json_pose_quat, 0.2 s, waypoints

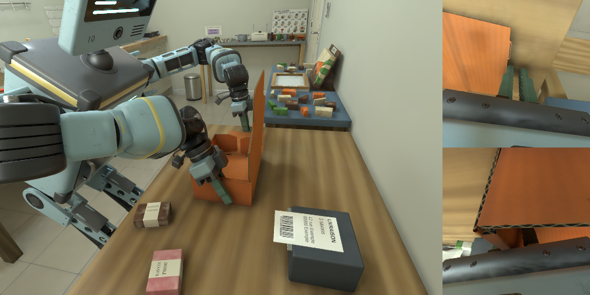R 558 -190 26, 50 -14 -85, -1 99 -17, 18. L 551 212 15, 20 -3 -98, 11 99 -1, 11. Base. Camera 660 -635 438, -21 83 -51, 97 22 -5
{"right": {"position": [0.558, -0.190, 0.026], "rotation": [0.259, -0.028, 0.962, -0.079], "gripper": 0.018}, "left": {"position": [0.551, 0.212, 0.015], "rotation": [0.099, 0.052, 0.994, -0.010], "gripper": 0.011}, "base": [0.000, 0.000, 0.000]}

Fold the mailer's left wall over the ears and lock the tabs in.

{"right": {"position": [0.558, -0.189, 0.024], "rotation": [0.263, -0.029, 0.960, -0.091], "gripper": 0.015}, "left": {"position": [0.547, 0.208, 0.021], "rotation": [0.170, 0.013, 0.984, -0.049], "gripper": 0.012}}
